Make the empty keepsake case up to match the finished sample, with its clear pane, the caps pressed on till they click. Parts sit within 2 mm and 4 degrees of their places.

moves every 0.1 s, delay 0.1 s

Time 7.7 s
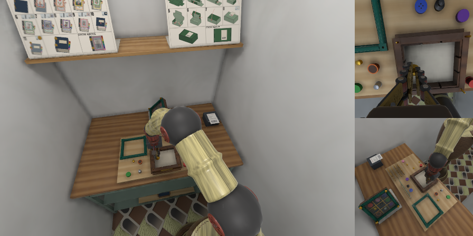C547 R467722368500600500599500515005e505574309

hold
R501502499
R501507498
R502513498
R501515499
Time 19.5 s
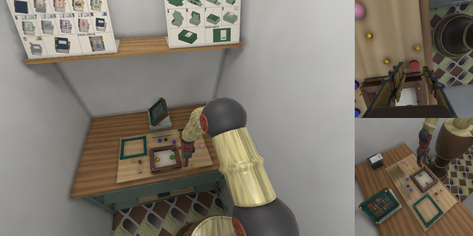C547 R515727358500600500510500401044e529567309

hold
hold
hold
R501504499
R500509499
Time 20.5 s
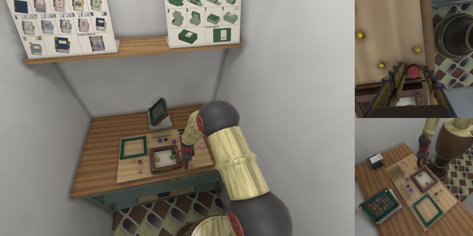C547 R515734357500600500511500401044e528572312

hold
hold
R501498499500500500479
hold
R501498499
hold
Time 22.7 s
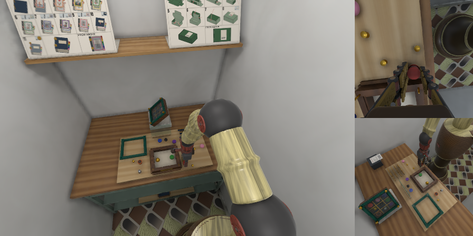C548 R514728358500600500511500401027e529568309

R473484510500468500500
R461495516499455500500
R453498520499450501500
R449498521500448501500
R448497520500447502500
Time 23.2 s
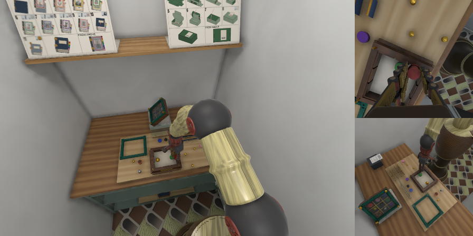C547 R497722365501600499568499427027e522568308

R449497519500447502500
R451497519500448501500
R458499517501453501500
R467500513501461501500
R480507507500476501500
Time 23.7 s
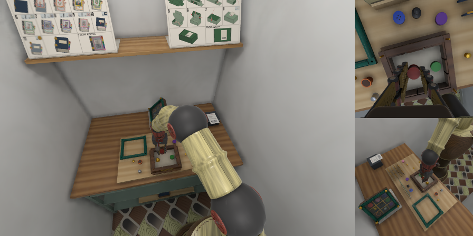C548 R473722375501600500600499505027e509576312

R489510504
R497509501
hold
hold
hold
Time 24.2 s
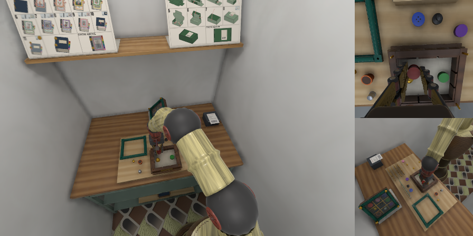C548 R469725377500600499598500519027e506581314

Re496501505
hold
hold
hold
R500503499
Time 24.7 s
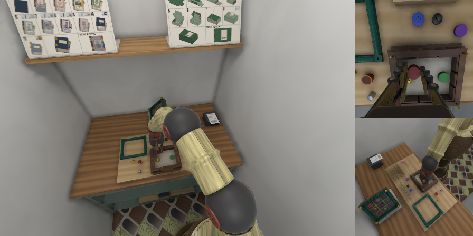C548 R469725377500600500598500519027e506580314

R500508499501500501500
R501514498
R501516499
R501514499
R501510499
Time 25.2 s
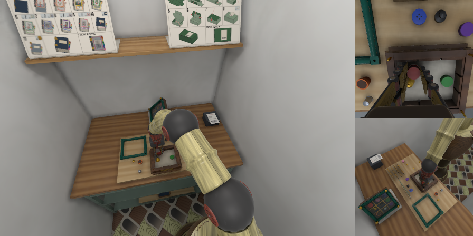C547 R469732377500600500598500519027e505584316

R501503499
R501500498500500500510
R501499498500500500505
hold
hold
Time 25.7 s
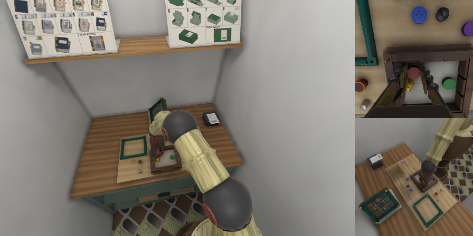C547 R469734377500600500598500519027e504586317

hold
hold
hold
hold
R501493499
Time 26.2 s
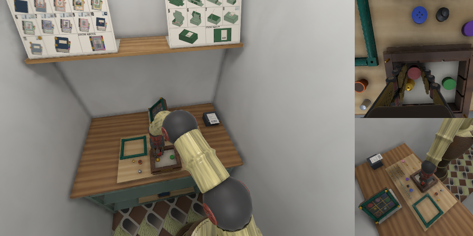C547 R469734377500600500598500519032e504586317

R501486499
R504479499500503500500
R508478498500508500476
R514486497500515500500
R519494496500521500500
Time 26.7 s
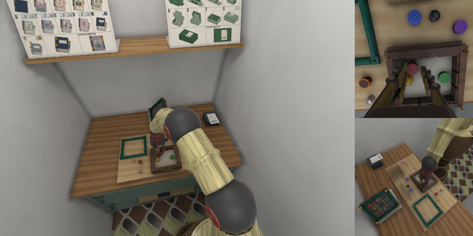C548 R470727377500600500599500512033e506581315

R519501496500521500500
R515500497500517500500
R509499497500510500500
R504498498
hold
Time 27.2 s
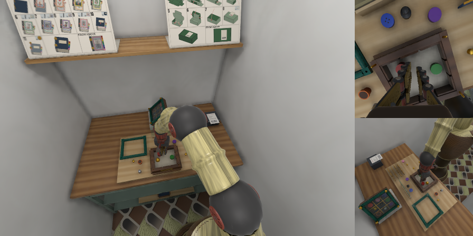C548 R477727375499600500599501484008e509579314

hold
hold
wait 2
R502503499500501500500
R502509498
R502516498500501499500
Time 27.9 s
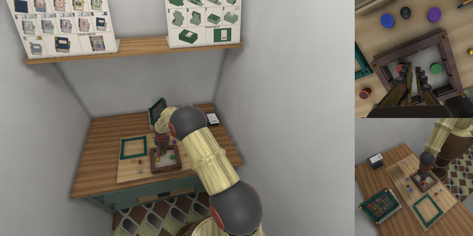C547 R477728376499600500599501484007e510579315

R500517499
R497511500
R494503500
R492497500
R492496500
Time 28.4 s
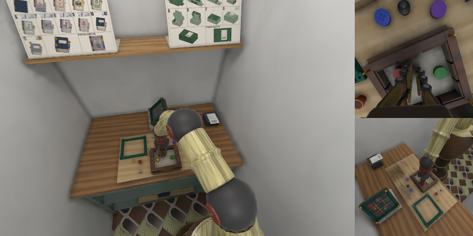C548 R476734375501600500599500483007e508584317

R493497500
R493497501
hold
R499498499
hold
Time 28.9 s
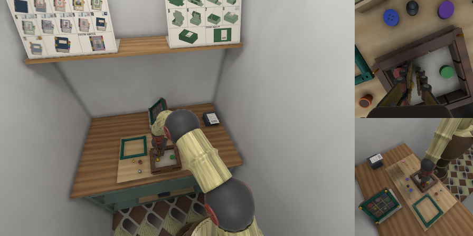C548 R472734376500600500599500483007e506585317

hold
hold
R501491499
R501482499500500500540
R500472503500498501500
R499470508500493501500
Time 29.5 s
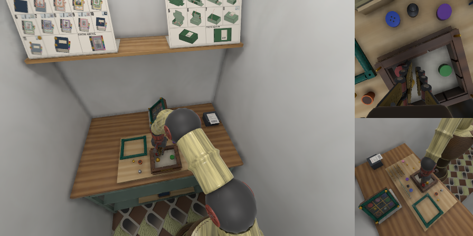C548 R473730376500600500599500483007e506583315

R497478523500483500500
R494491537499472500500
R492500549499465500500
R491501553500462500500
R493499548501463500500
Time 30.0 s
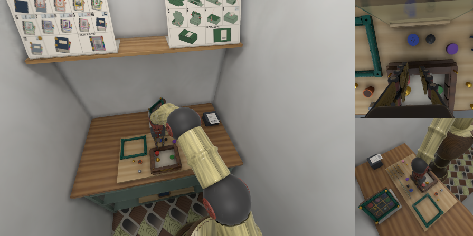C547 R469724393500600499597500524031e507586320

R494499539501466501500
R497504524501479501500
R499509513
R501508504501499500500
hold
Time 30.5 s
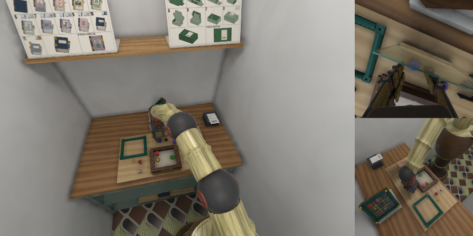C548 R467727407500600499581501558047e506599328

hold
hold
hold
hold
R500503499
R500507498501500500500
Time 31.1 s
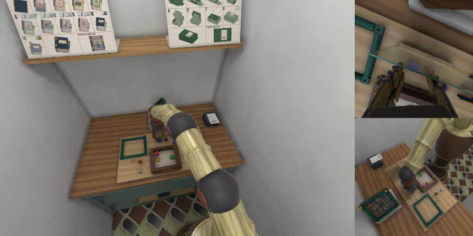C548 R467727408500600499581500558047e506600328

R500513498
R500514498
R501512498
R501507499
R501502499
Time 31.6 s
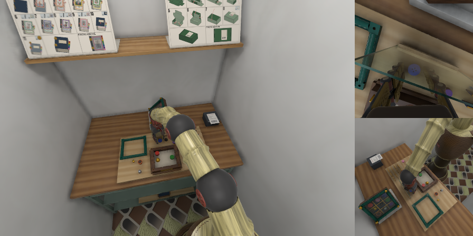C548 R467734407500600500581500559047e505604329

hold
hold
R501498499500500501479
hold
hold
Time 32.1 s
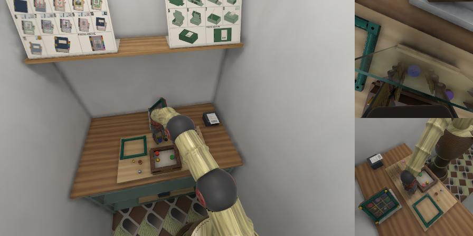C548 R467735408500600500581500558047e505605330

hold
hold
hold
hold
hold
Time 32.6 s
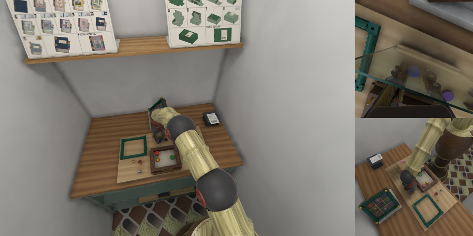C548 R467735408499600500581500558032e505605330

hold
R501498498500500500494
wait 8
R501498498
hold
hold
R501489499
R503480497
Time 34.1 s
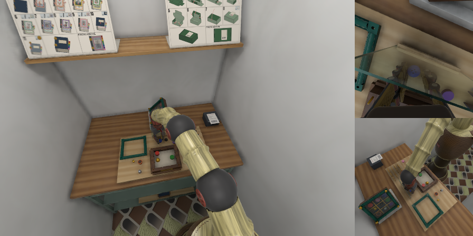C548 R467735407500600500581500558031e505605330

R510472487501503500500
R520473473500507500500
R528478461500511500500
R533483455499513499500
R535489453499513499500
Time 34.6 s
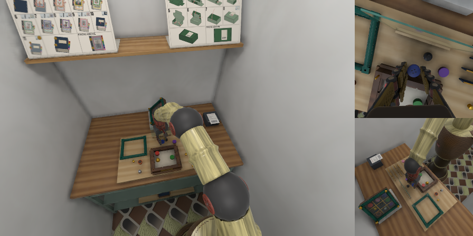C548 R475724396499600501587500549032e509589323

R533492457499513499500
R524500469499509499500
R513507482
R505508493499501500500
hold
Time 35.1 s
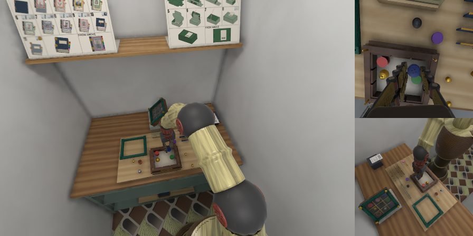C547 R486724382500600500593500536031e515578317

hold
hold
R501497497
R501500498
R501505498
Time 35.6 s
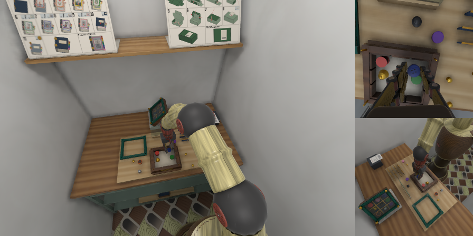C548 R486725381500600500593500536031e515578316

R501511498
R501516498
R501516499
R501513499
R501506499
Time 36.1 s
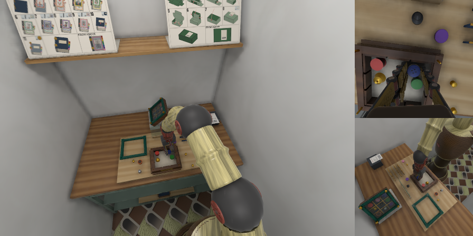C548 R487732381500600500593500536031e514582318

R501502498
R501499498500500500510
R501498499500500500505
hold
hold
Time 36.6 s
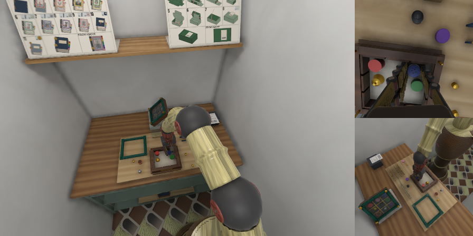C548 R487733381500600500593500536031e514583319

hold
hold
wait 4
R499492498
R497486497500500500473
R489487495
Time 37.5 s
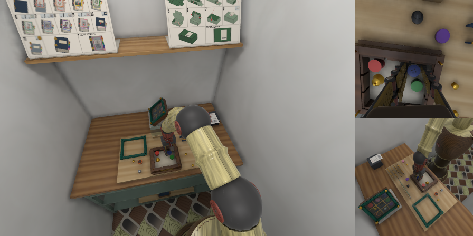C548 R486733380500600500593500536036e514583319

R483494492
R481499491
R484500493
R491499495
hold
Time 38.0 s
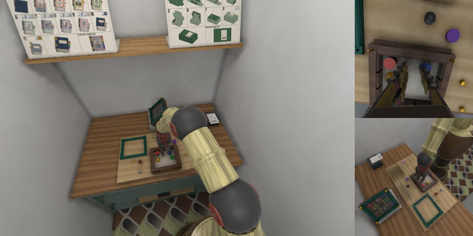C548 R479730378500600500593500536025e510582317

hold
hold
hold
hold
hold
R502503497500495500500
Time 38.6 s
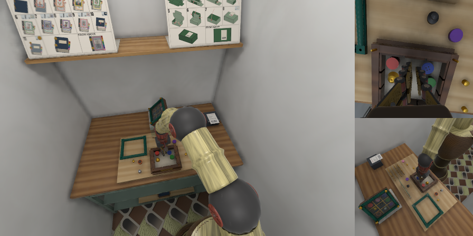C548 R478730377500600500593500536009e510582316

R503507496500491500500
R504509496500493500500
R505507499
R507503502
R508499503
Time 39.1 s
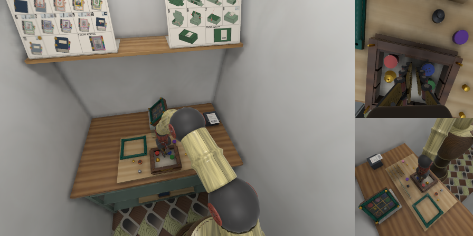C548 R479734377500600500590500543009e510584317

R508496503
R508496502
hold
hold
hold
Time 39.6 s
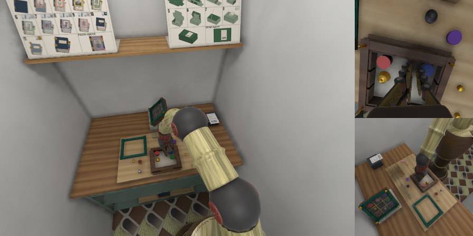C548 R482734378500600500590500543009e511584318

R501491499
R500482499500500500537
R494472497501501500500
R484468493500503500500
R468477487500507500500
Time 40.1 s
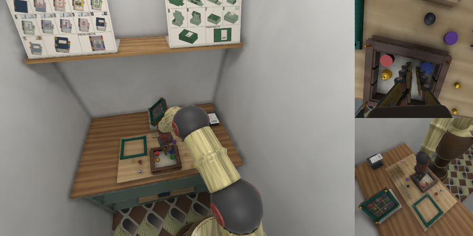C548 R482728378500600500590500543009e512580316

R456490482500510500500
R448500479500511500500
R447499480500511500500
R448498480500511500500
R450499479500511500500
